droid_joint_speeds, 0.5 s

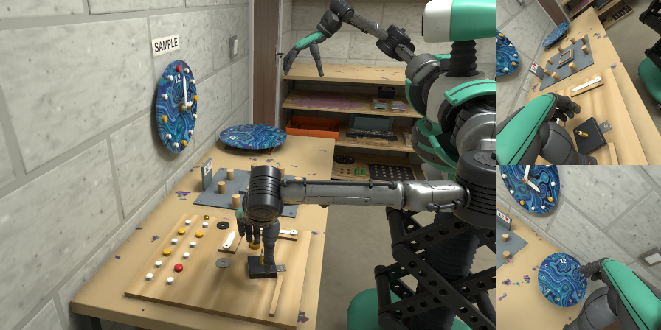R joints 139 62 -96 114 -90 86 -128, 479 -208 295, 0 0 -100, 100 0 0, 96, tips 15 -12 123, 21 106 124, 4 106 125, -13 107 122, -28 104 102. L joints 105 82 -99 77 128 -80 -81, 464 464 61, -1 0 -100, -32 95 1, 75, tips 15 -2 125, 21 -92 126, 4 -92 125, -12 -93 122, -28 -94 107. Torso joints 217. Base. Camera 349 1050 528, 23 -88 -42, -97 -25 0

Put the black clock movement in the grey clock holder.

[0.00, 0.00, 0.00, 0.00, 0.00, 0.00, 0.00, 0.00, 0.000, 0.000, 0.000, 0.000, 0.000, 0.000, 0.000, 0.000, 0.000, 0.000, 0.000, 0.000, 0.000, 0.000, 0.000, 0.06, -0.03, -0.22, -0.01, 0.07, 0.13, -0.09, 0.21, 0.000, 0.000, 0.000, 0.000, 0.000, 0.000, 0.000, 0.000, 0.000, 0.000, 0.000, 0.000, 0.000, 0.000, 0.000, -0.001, 0.000, 0.000, 0.000]
